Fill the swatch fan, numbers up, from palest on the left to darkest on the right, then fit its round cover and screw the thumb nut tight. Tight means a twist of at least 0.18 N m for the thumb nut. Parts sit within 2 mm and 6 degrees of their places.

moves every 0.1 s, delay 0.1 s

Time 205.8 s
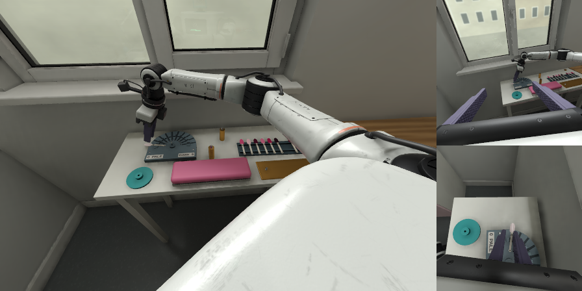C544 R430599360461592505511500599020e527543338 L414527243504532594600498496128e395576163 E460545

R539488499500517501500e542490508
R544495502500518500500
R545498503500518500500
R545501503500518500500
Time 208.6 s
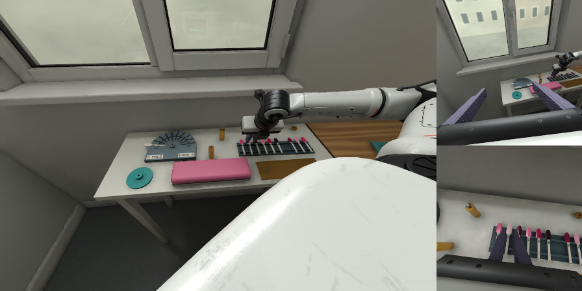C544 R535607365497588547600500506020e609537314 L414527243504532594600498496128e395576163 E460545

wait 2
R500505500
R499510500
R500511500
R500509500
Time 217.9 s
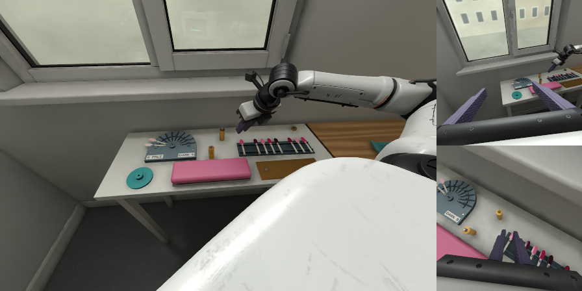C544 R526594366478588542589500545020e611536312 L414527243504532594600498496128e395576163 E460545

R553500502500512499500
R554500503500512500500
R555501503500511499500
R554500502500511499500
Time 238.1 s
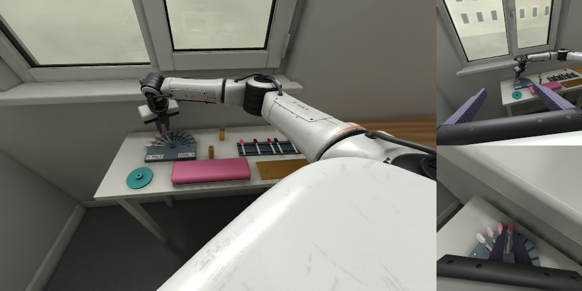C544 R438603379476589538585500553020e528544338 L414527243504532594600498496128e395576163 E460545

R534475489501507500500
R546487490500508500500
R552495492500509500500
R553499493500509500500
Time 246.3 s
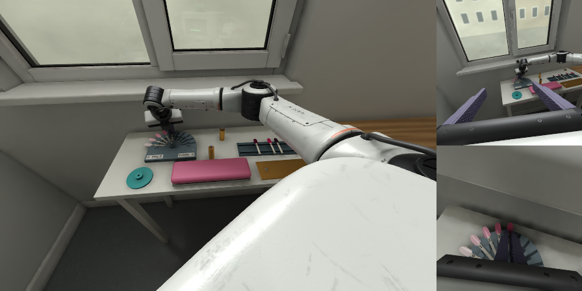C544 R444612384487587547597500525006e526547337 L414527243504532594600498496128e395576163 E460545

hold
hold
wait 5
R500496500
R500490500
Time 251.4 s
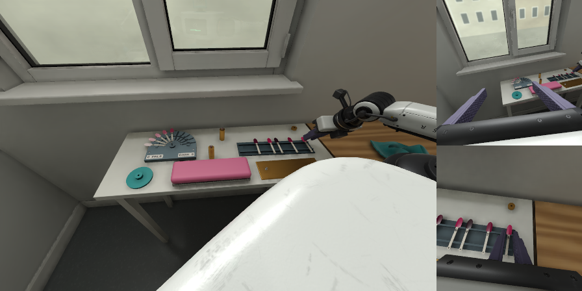C544 R599608369497586551600500506020e628536266 L414526243504532594600498496128e395576163 E460545

R500509500
R500507500
R500504500
R500502500
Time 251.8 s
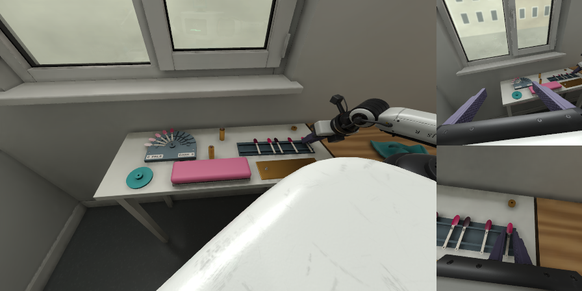C544 R599612369497586551600500506020e628536266 L414526243504532594600498496128e395576163 E460545

hold
hold
R500500500500500500480
hold
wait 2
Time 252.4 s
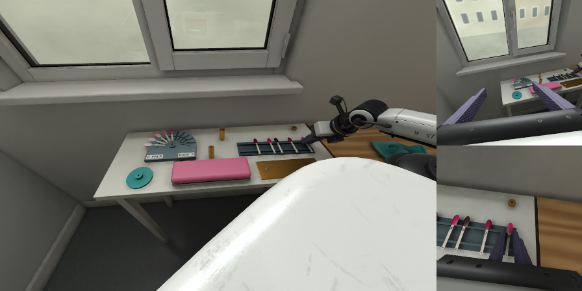C544 R599612369497586551600500506020e628537266 L414526243504532594600498496128e395576163 E460545

hold
hold
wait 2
R500496500e500503498
R500490500
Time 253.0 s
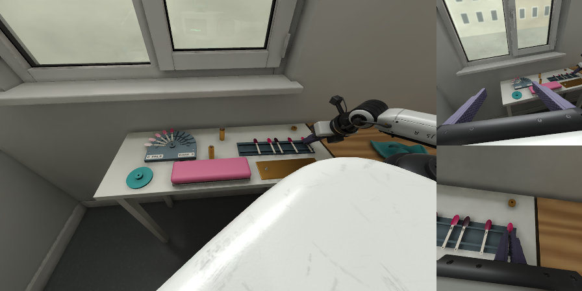C544 R599612369497586551600500506006e628537266 L414526243504532594600498496128e395576163 E460545

R500481500
R498474500
R489468501
R477466502500501500500e500497508
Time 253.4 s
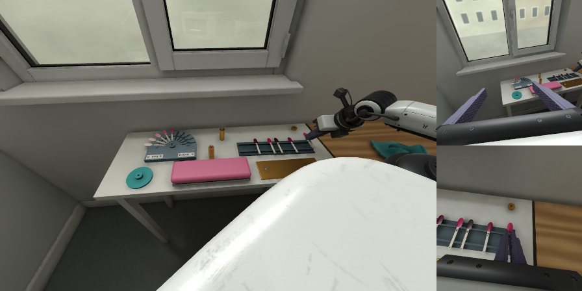C544 R598605369497586551600500506006e628536265 L414526243504532594600498496128e395576163 E460545

R463475503e499501520
R453486504500501500500
R449494505
R448499505500501500500
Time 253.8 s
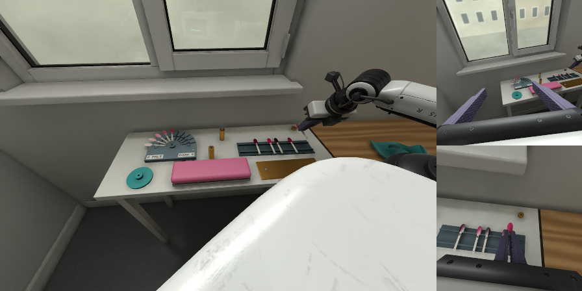C544 R583594370498586551600500505006e627535273 L414527243504532594600498496128e395576163 E460545

R447500504500502500500
R447500504
R447500504500501501500
R447501504500501501500
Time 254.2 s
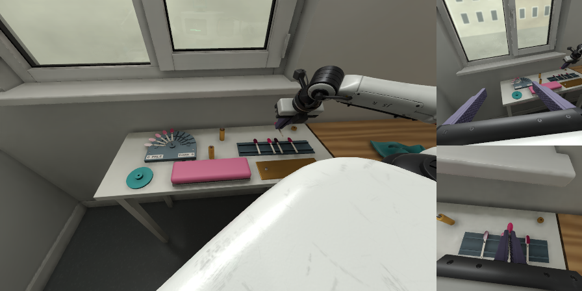C544 R560593372499586551600499503006e622535293 L414527243504532594600498496128e395576163 E460545

R448500504
R448500504500501500500
R447500505500502500500
R447500504
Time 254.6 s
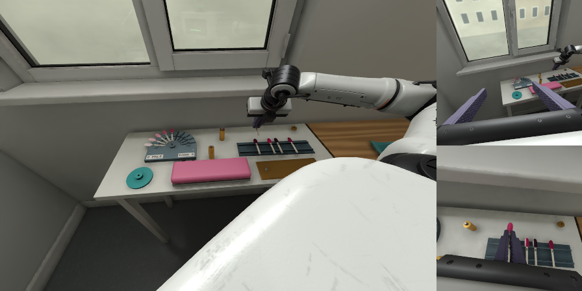C544 R537594373500586551600500501006e608537315 L414527243504533594600498496128e395576163 E460545

R447500504501501501500e453503537
R448500504e451501531
R447499504500501500500e448501528
R447500504500501500500
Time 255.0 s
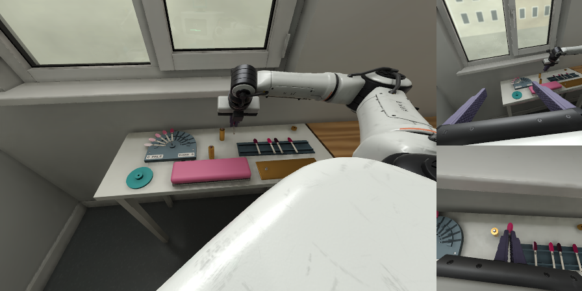C544 R513593375501586552600500498006e587538332 L414527243504533594600498496128e395576163 E460545

R447500504
R448500504501501501500
R447500504
R447500504500501500500
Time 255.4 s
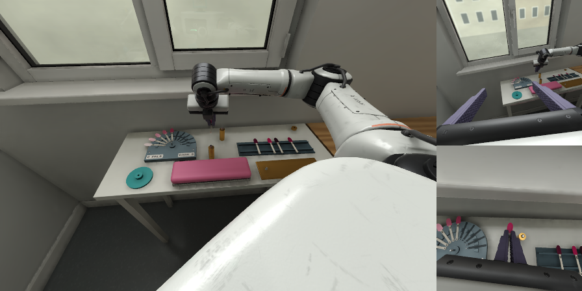C544 R490593377502586551600500496006e564539340 L414526243504533594600498496128e395576163 E460545

R447500504
R448501504501501501500
R451505506
R456511508
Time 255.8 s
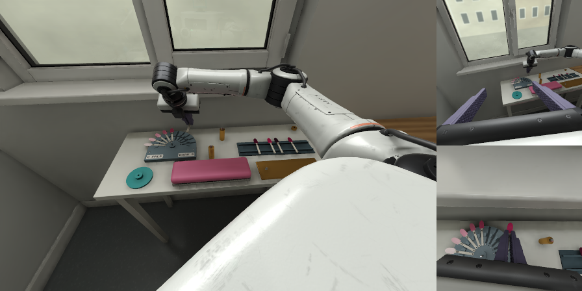C544 R467594378504586551600499494006e539540340 L414526243504533594600498496128e395576163 E460545

R468519509
R481524510500500500500
R492524510
R497520508
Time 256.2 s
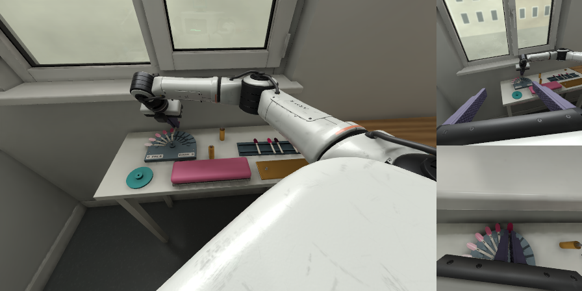C544 R452601382504586551600499493006e524543336 L414526243504533594600498496128e395576163 E460545

R500515505
R501508503
R501504502
hold
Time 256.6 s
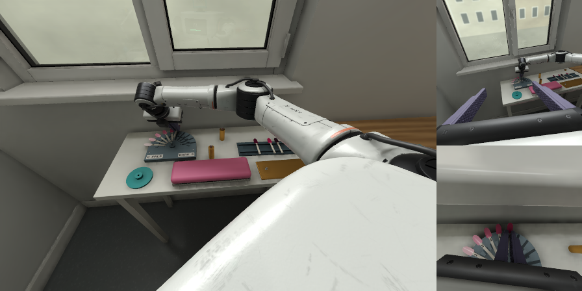C544 R451608384504586551600500494006e523546336 L414526243504533594600498496128e395576163 E460545

hold
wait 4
R500503500
R500506500
R500507500
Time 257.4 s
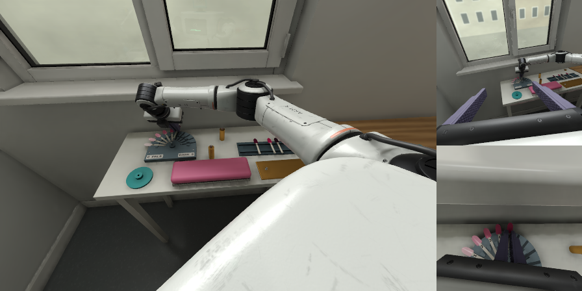C544 R451608384504586551600500493006e523546336 L414526243504532594600498496128e395576163 E460545

R499505500
R499503500
R500503500500500500514
hold
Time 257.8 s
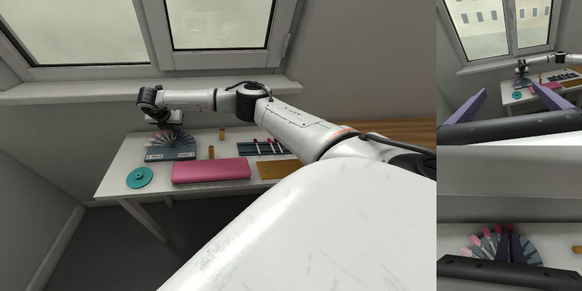C544 R451611384504586551600499493006e522547335 L414526243504532594600498496128e395576163 E460545

hold
hold
hold
hold
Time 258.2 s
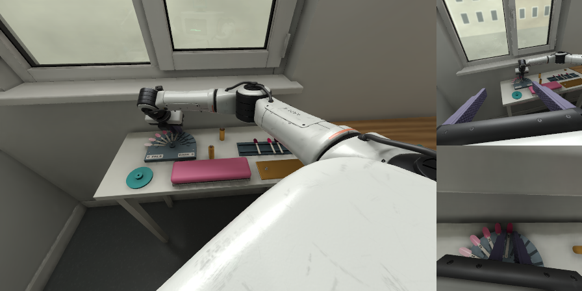C544 R451611384504586551600499493020e522548335 L414526243504532594600498496128e395576163 E460545

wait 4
R500496500
R500491500
R500482500
R502475500
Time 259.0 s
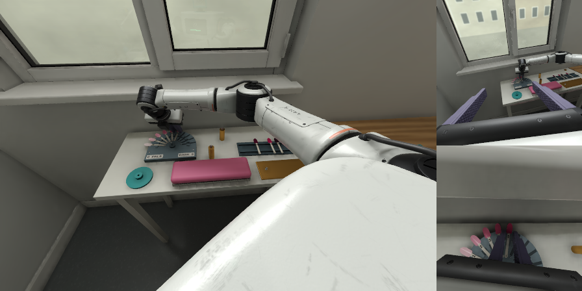C544 R451610384504586551600499493020e522547336 L414526243504532594600498496128e395576163 E460545

R510469498e513483505
R521468496500499500500e525482509 Le501500500
R535476494
R545488493499499500500
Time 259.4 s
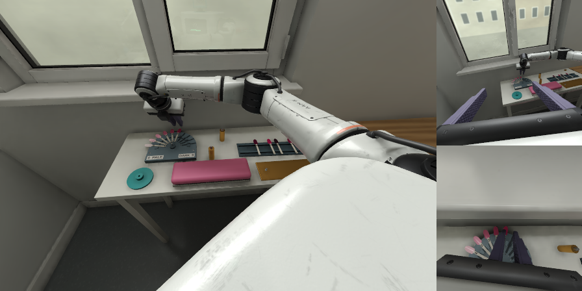C544 R456598384503586552600500494020e528541338 L414527243504532595600498496128e395577163 E460545

R549494492499498500500
R551499491
R551501491499499499500
R551501491499498499500
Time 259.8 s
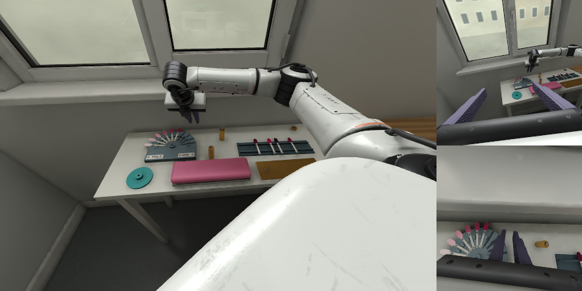C544 R477593380501586552600500497020e551539341 L414527243504532595600498496128e395576163 E460545

R551501491
R551501491499499500500
R551501492499499500500
R551501492499499499500
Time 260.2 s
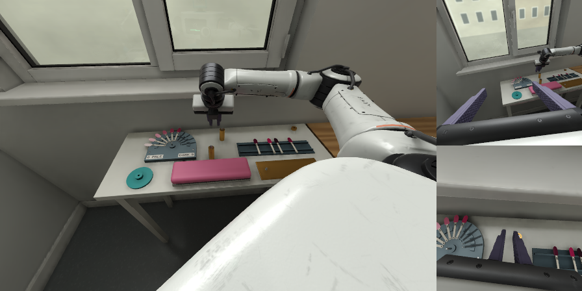C544 R499593376500586551600500500020e574539337 L414527243504532595600498496128e395576163 E460545

R550501491499498499500
R550500491
R550500491500499500500
R550500492500498500500
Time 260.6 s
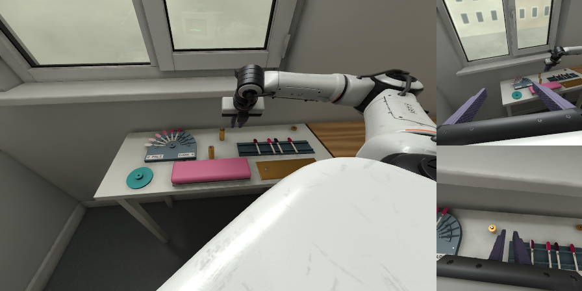C544 R522594373499586551600500502020e596538326 L414527243504532595600498496128e395576163 E460545

R550501492
R550502491499499499500e537497454
R547505492499498499500e531498453
R542509493e524497456
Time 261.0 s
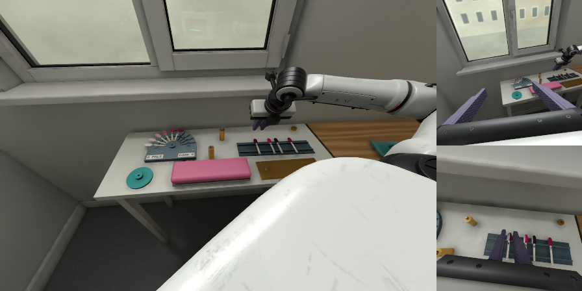C544 R544594369498586551600500504020e615536306 L414527243504532594600498496128e395576163 E460545

R532516495e515496468
R520522496e509498481
R510523498
R503520500
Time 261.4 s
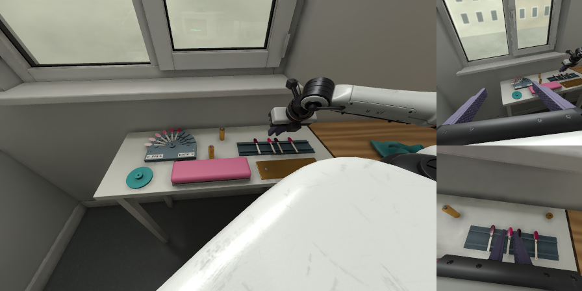C544 R558601366497587550600500506020e623535292 L414527243504532594600498496128e395576163 E460545

R500514500
R500508500
hold
R500501500
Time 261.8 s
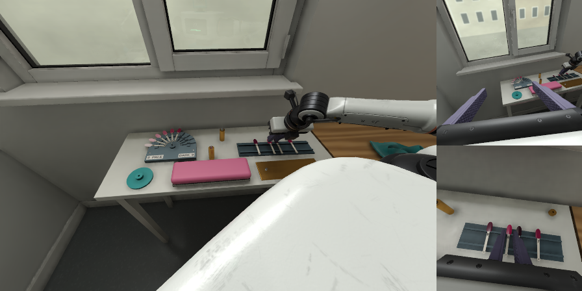C544 R559607366497587550600500506020e622535292 L414527243504532594600498496128e395577163 E460545

hold
hold
hold
R499505500
R499510500
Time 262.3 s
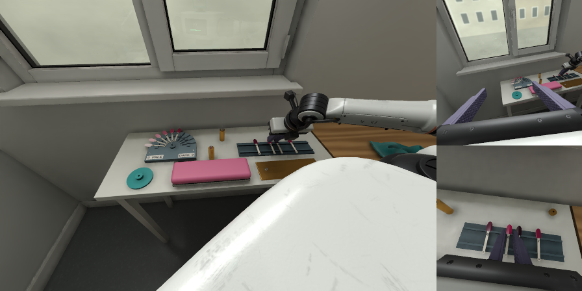C544 R559608366497587550600500506020e622535292 L414527243504532594600498496128e395577163 E460545

R500511501
R500510500
R500507500
R500504500
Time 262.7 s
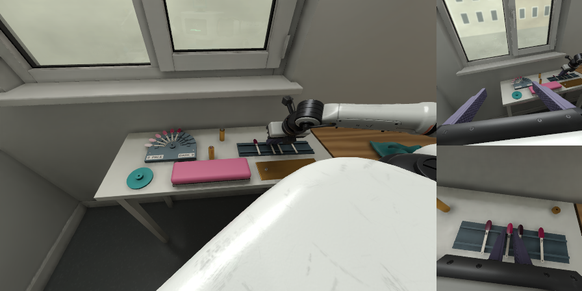C544 R559613366498587550600500506020e622535294 L414527243504532594600498496128e395577163 E460545

hold
hold
R500500500500500501480
hold
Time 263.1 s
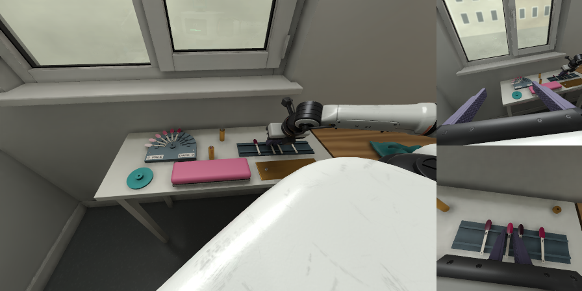C544 R559613366497587550600500506020e622535294 L414527243504532594600498496128e395577163 E460545

hold
hold
hold
hold
